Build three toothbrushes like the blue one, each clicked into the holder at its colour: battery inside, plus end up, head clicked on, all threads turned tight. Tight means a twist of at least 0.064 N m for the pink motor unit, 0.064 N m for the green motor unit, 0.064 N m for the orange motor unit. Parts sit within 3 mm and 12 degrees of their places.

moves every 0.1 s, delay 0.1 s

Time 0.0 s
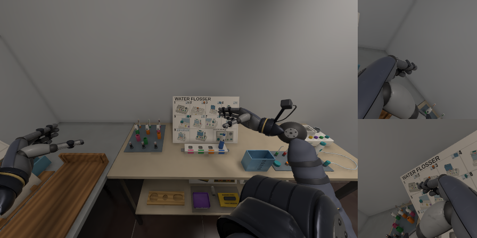C534 R549571356403521513513497599096t515488623i521606624m504606625r487607622l472604602e605614264 L416562316536523590590515460096t515512623i521394624m504394625r487393622l472396602e409623219 E462534

hold
Lm500502500
Li498500500m500519499r500511501l500502501
Li496500500m500544485r500542494l502524507
Li495500500m502555462r502564467l506554496
Lm502541456r503551448l507561468
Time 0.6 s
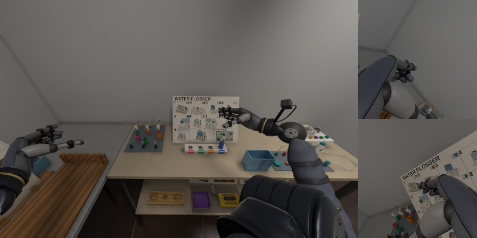C534 R549571356403521513513497599096t515488623i521606624m504606625r487607622l472604602e605614264 L416562316537523590590515460086t515512623i518395624m504427618r487422620l473410608e409623219 E462534

Li498500500m502518469l505539455
Lr501504479l501511465
Lm500501493l500499483
Lr500500495
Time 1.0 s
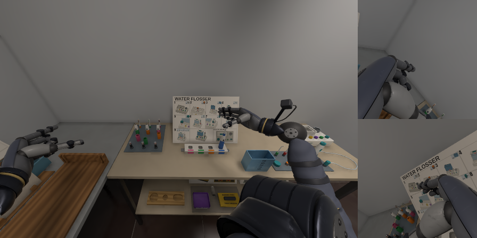C534 R549571356403521513513497599096t515488623i521606624m504606625r487607622l472604602e605614264 L416562316536523590590515460072t515512623i516395624m506456579r490461571l478461564e409623219 E462534

L500492500l501500497
L500479500
L500466500
L500458500
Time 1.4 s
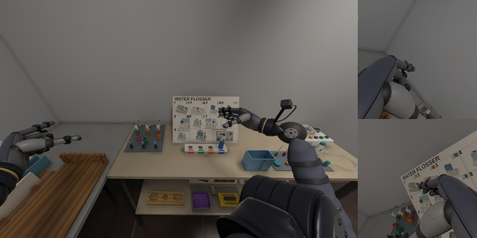C534 R549571356403521513513497599096t515488623i521606624m504606625r487607622l472604602e605614264 L416556316536523590590515460072t515512623i516395624m506457575r490460567l479461560e408620223 E462534

L500457500
L500461500e486468525
L500467499
L500474499
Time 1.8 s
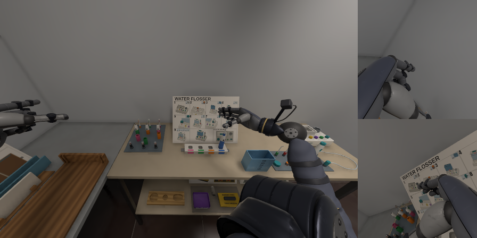C534 R549571356403521513513497599096t515488623i521606624m504606625r487607622l472604602e605614264 L416538316537523590590515460072t515512623i516395624m506457575r490460567l479461560e402607235 E462534

L500483500
L500493500
hold
hold
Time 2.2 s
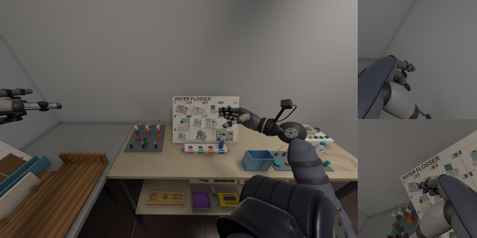C534 R549571356403521513513497599096t515488623i521606624m504606625r487607622l472604602e605614264 L416532316537523590590515460072t515512623i516395624m506457575r490460567l479461560e400600240 E462534

hold
B500500494
B500500480
B500500466
R502500500 L501499501 B500500463
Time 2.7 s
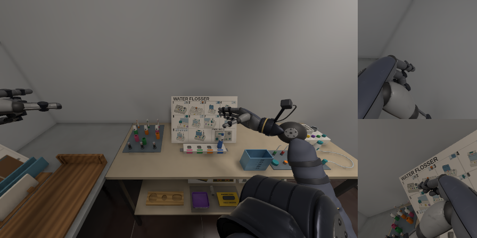C534 R550571356403522513513497599096t515488623i521606624m504606625r487607622l472604602e605614264 L416532316537523590590515460072t515512623i516395624m506457575r490460567l479461560e401600240 E462534

B500500474
L500500500 B500500489
R497499499 L498501498 B500500494
B501500487
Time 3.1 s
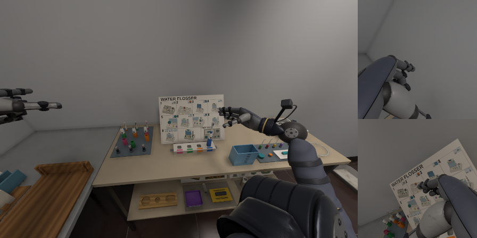C534 R550571356403521513513497599096t515488623i521606624m504606625r487607622l472604602e605614264 L416532317536523590590515460072t515512623i516395624m506457575r490460567l479461560e400600240 E462534

R500500500 B502500476
L502499502 B502500466
R502501501 B502500459
R501500499 B503500452
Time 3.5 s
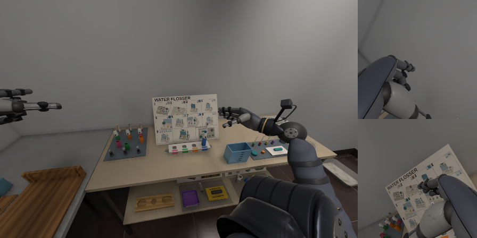C534 R549571356403521513513497599096t515488623i521606624m504606625r487607622l472604602e606614262 L416532317537523590590515460072t515512623i516395624m506457575r490460567l479461560e401600242 E462534

R501499499 B503500445
L500500500 B504500438
R501500500 L501500501 B504500433
B504500429
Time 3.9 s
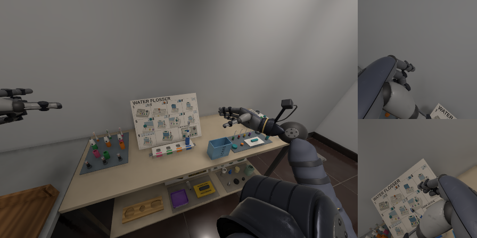C534 R550571356403521513513497599096t515488623i521606624m504606625r487607622l472604602e605614264 L416532317537523590590515460072t515512623i516395624m506457575r490460567l479461560e401600240 E462534

L501500500 B504500425
B505500422
B505500420
B505500419
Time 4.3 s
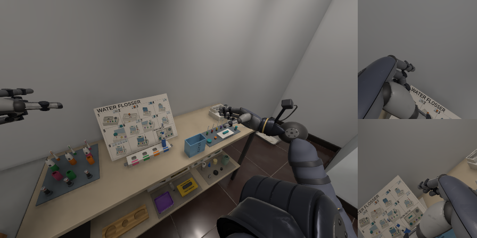C534 R550571356403521513513497599096t515488623i521606624m504606625r487607622l472604602e606614261 L416532317537523590590515460072t515512623i516395624m506457575r490460567l479461560e401600244 E462534

B505500420
R501500499 B505500421
B504500423
B504500426
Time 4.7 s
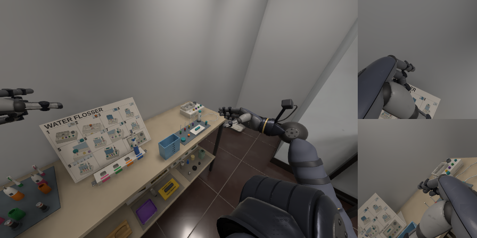C534 R550571356403521513513497599096t515488623i521606624m504606625r487607622l472604602e605614264 L416532317537523590590515460072t515512623i516395624m506457575r490460567l479461560e400600240 E462534

B504500430
B504500435
R499500500 B504500441
B503500448
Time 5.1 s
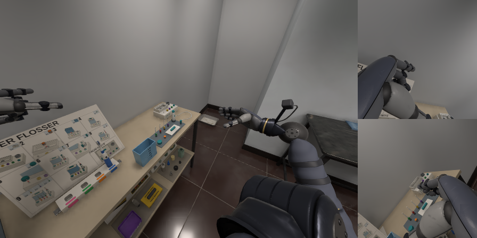C534 R550571356403521513513497599096t515488623i521606624m504606625r487607622l472604602e605614263 L416532317537523590590515460072t515512623i516395624m506457575r490460567l479461560e400600240 E462534

R499499500 L499500499 B503500455
R499499500 B503500463
B502500472
B501500480
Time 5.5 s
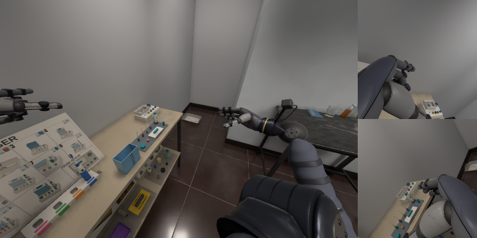C534 R550571356403521513513497599096t515488623i521606624m504606625r487607622l472604602e605614264 L416532317537523590590515460072t515512623i516395624m506457575r490460567l479461560e400600240 E462534

R499500499 L499500499 B501500489
L499500498
R499500500
hold
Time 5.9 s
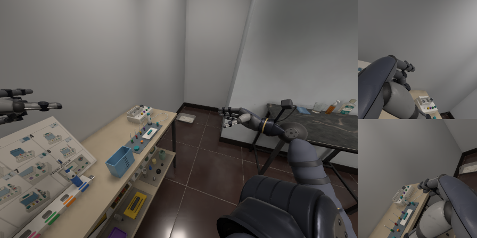C534 R550571356403521513513497599096t515488623i521606624m504606625r487607622l472604602e605614264 L416532316537523590590515460072t515512623i516395624m506457575r490460567l479461560e400600240 E462534

hold
hold
E504500
E522501
E550501
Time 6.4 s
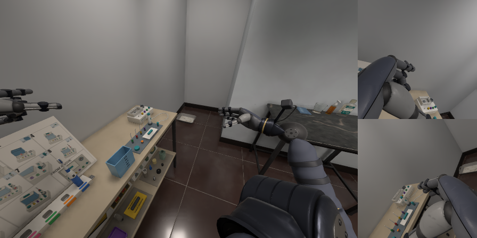C534 R550571356403521514513497599096t515488623i521606624m504606625r487607622l472604602e605614263 L416532317537523590590515459072t515512623i516395624m506457575r490460567l479461560e400600240 E462534

E582502
E611503
E634504
E647504
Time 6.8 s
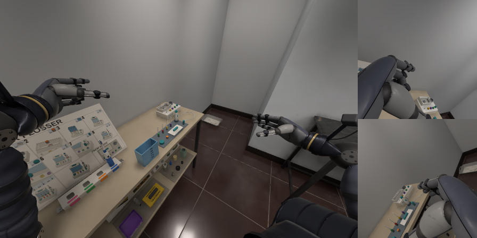C534 R586571336412521542542497591096t515488623i521606624m504606625r487607622l472604602e611613231 L447532338562523575574515435072t515512623i516395624m506457575r490460567l479461560e409600270 E479534

E649504
E641504
E622503
E594502
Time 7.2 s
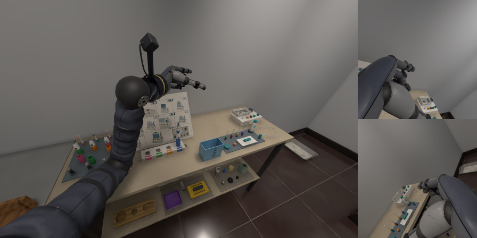C535 R635570264454521586588497547096t515488623i521606624m504606625r487607622l472604602e593613165 L525531349595523523520515403072t515512623i516395624m506457575r490460567l479461560e454600317 E516536

E560501
hold
hold
hold
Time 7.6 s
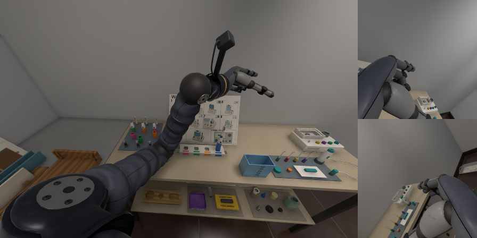C536 R640570219485521596599497516096t515488623i521606624m504606625r487607622l472604602e568613139 L564531335597523491488515402072t515512623i516395624m506457575r490460567l479461560e486599328 E535536

hold
hold
hold
L492501503500501502500t500498500i500501500
L482503507500502503500t500490501i500509501
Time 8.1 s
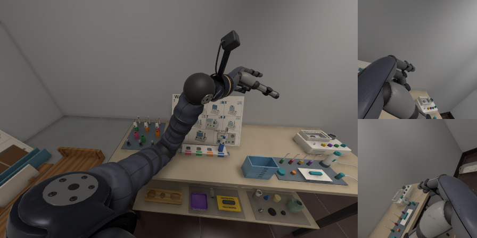C536 R640570217486521597599497515096t515488623i521606624m504606625r487607622l472604602e567613138 L565531335597523489486515402072t515512623i516395624m506457575r490460567l479461560e488599328 E536536

L472506512500504505500t500487501i500512501
L464509516501506508500t500485501i500516501
L458513518501508510500t500487500i500514500
L455516519502509512500t500487500i500513500
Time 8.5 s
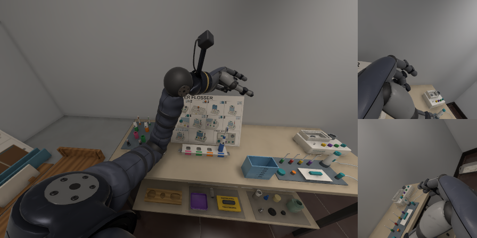C536 R640570217486521597599497515096t515488623i521606624m504606625r487607622l472604602e567613138 L552535340593532483478514403049t515497624i516410625m506457575r490460567l479461560e478600332 E536536

L455517519503510513500t500486500i500513500
L455518519503510513500t500493500i500506500m500500499r500499499
L455519519503511513500t502477496i502523496m500500497r500499498l500500498
L456520518504512514500t500498500i500503500m501500500r500499500l500500499
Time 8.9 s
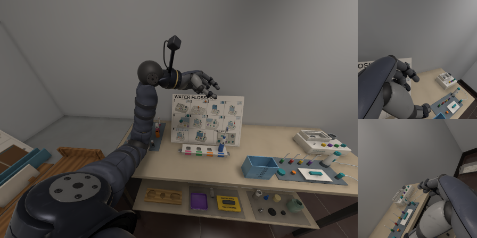C536 R640570217486521597599497515096t515488623i521606624m504606625r487607622l472604602e567613138 L531544348582550472461512409028t515483624i516424625m506457574r490460566l479461560e459600334 E536536

L458521518505512514500t499500501i499499501m500500501
L460521517506512514500r500500501l500500501e459490498
L462522516507512513500e451485495
L462522516507512513500e455485493
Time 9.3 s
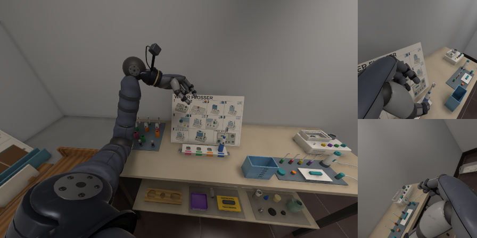C536 R640570217486521597599497515096t515488623i521606624m504606625r487607622l472604602e567613138 L512553355563568463443509418024t515480625i515427626m506457574r490459566l479461559e442597333 E536536

L462522516507512512500e461485492
L463523516508512511500e466486491
L464525515509513511500e467486489
L464526514509513511500e471487489
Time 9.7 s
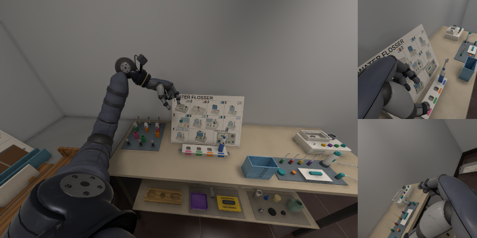C536 R640570217486521597599497515096t515488623i521606624m504606625r487607622l472604602e567613138 L494564362543582462428506431024t515480625i515427626m506457574r490460566l479461560e424591330 E536536

L464527514510513510500e479493490
L465529514511513509500e479493488
L465531514511513509500e477492486
L464533513511513508500e482497487
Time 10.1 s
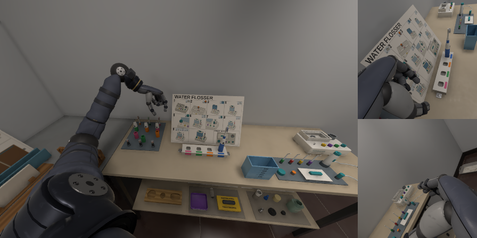C536 R640570217486521597599497515096t515488623i521606624m504606625r487607622l472604602e567613138 L477577369523592469415503448024t515480625i515427626m506457574r490460566l479461560e413587324 E536536

L465535512511513507500e489506488
L466537512511513507500
L468540512511512506500
L470541511511512504500
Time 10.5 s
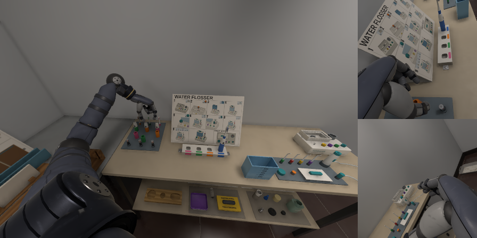C536 R640570217486521597599497515096t515488623i521606624m504606625r487607622l472604602e567613138 L461593375508598481406501466024t515480625i515427626m506457574r490460566l479461560e407588319 E536536

L473542509510511504500
L477542508509510503500
L482539506507508502500
L487534504506506502500
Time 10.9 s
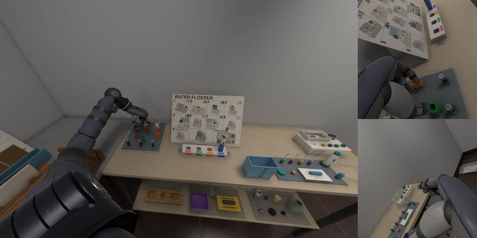C536 R640570217486521597599497515096t515488623i521606624m504606625r487607622l472604602e567613138 L450612379502600495402501481024t515480625i515427626m506457574r490460566l479461560e405595313 E536536

L492527503504504502500
L496520501502502501500
L499510501501501500500
hold
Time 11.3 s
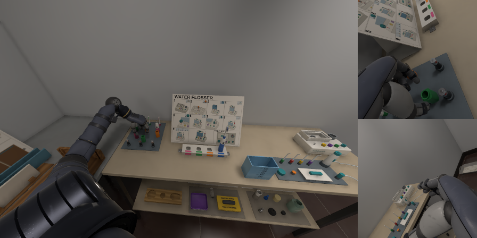C536 R640570217486521597599497515096t515488623i521606624m504606625r487607622l472604602e567613138 L447623380500600500401500486024t515480625i515427626m506457574r490460566l479461560e405600309 E536536

hold
hold
hold
L499508500
L499517500
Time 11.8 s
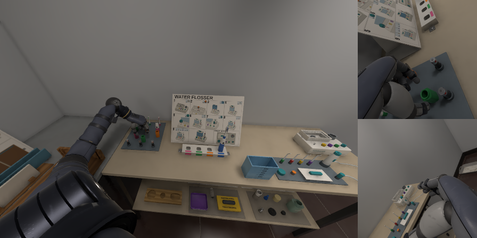C536 R640570217486521597599497515096t515488623i521606624m504606625r487607622l472604602e567613138 L446625381500600500401500486024t515480625i515427626m506457574r490460566l479461560e406600309 E536536

L499517500
L500511500
L500506500
hold
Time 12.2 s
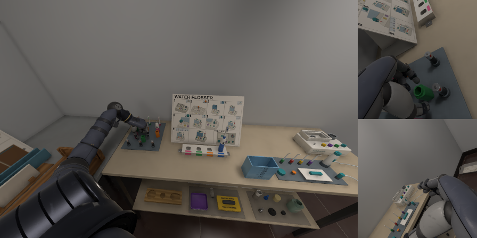C536 R640570217486521597599497515096t515488623i521606624m504606625r487607622l472604602e567613138 L446630381500600500401500486024t515480625i515427626m506457574r490460566l479461560e406602307 E536536

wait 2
Lt500492500i500506500
hold
Lt500492499i500507499
Lt500493499i500507499
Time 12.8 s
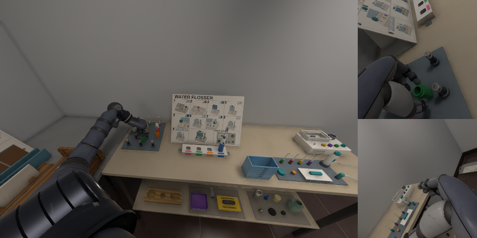C536 R640570217486521597599497515096t515488623i521606624m504606625r487607622l472604602e567613138 L446630381500600500401500486014t515473625i515432626m506457574r490460566l479461560e406602307 E536536

Li500506500
Lt500499500i500502500
Lt502487496i502513496m500500498r500500499l500500499
Lt504472489i505527488m500500497r500500497l500500497
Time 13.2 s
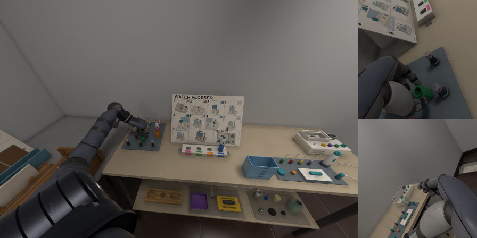C536 R640570217486521597599497515096t515488623i521606624m504606625r487607622l472604602e567613138 L446630381500600500401500486010t515470624i516435625m506457574r490460566l479461560e406602307 E536536

Lt505461480i507537480m500500497l501500497
Lt505462481m500500497r500500497
L500496500i504537480m500500497r500500497l501499498
L500488500m500500497l500500498
